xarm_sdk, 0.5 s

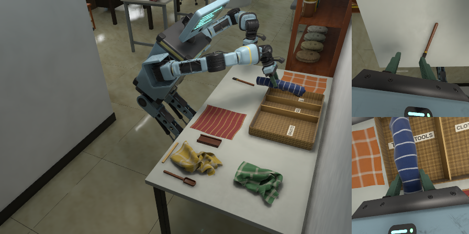R 691 30 932, 45 0 -89, 0 -100 0, 46. L 455 272 963, 0 0 -100, -25 -97 0, 50. Base. Camera 907 -1525 1825, -41 69 -60, 88 47 -7
right.set_servo_cartesian([690.7, 29.8, 931.9, 179.9, -26.8, 0.1])
right.set_gripper_position(357)
left.set_servo_cartesian([455.4, 271.8, 962.8, -180.0, -0.2, -14.5])
left.set_gripper_position(383)
base.move(0.0, 0.0, 0.0)

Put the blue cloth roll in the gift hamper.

right.set_servo_cartesian([692.9, 32.6, 932.8, 180.2, -28.0, 0.0])
right.set_gripper_position(281)
left.set_servo_cartesian([455.2, 271.7, 962.8, -180.0, -0.2, -14.5])
base.move(0.2, -0.2, 0.0)
